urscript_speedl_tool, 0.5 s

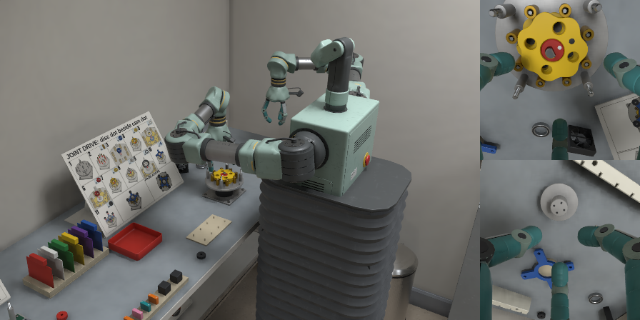R 162 837 1940, 1 100 0, -52 0 -86, 40, tips 0 -28 147, 24 14 146, -24 14 146. L -67 876 1640, 2 100 -2, -43 -1 -90, 92, tips 0 54 147, 47 -27 147, -46 -27 146. Base. Camera 1004, 1 47 88, 100 -1 0

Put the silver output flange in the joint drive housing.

speedl(in_tool([0.001, 0.004, 0.075, -0.01, 0.00, 0.00]), a=5) # right
rq_move(184) # right
set_thumb([0.000, 0.000, 0.000]) # right
set_index([0.000, 0.000, 0.000]) # right
set_middle([0.000, 0.000, 0.000]) # right
speedl(in_tool([0.044, 0.208, -0.070, 0.01, -0.03, 0.04]), a=5) # left
rq_move(90) # left
set_thumb([0.000, 0.000, 0.000]) # left
set_index([0.000, 0.000, 0.000]) # left
set_middle([0.000, 0.000, 0.000]) # left
set_base([0.000, 0.000, 0.000])
